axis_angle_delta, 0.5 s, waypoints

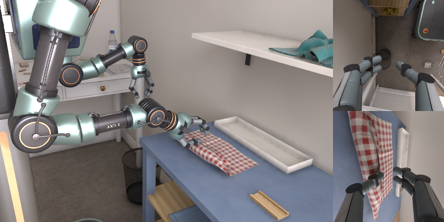R 462 -230 66, 84 4 -55, 54 2 84, 20, tips 0 -19 146, 12 18 146, -12 18 146. L 473 237 64, 10 0 -99, -99 0 -10, 30, tips 0 24 145, 12 -23 147, -12 -23 146. Base. Camera -103 -921 529, 48 78 -39, 86 -51 3

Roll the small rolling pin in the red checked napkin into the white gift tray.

right position: 4.0 0.2 -0.5; rotation: 0.06 0.13 0.99 0.1; gripper: 2.1; thumb: 0.0 -0.1 0.0; index: 0.0 0.1 0.1; middle: 0.0 0.0 0.0
left position: 0.0 0.0 0.0; gripper: 3.1; thumb: 0.0 0.0 0.0; index: 0.0 0.0 0.0; middle: 0.0 0.0 0.0
base: 0.0 0.0 0.0
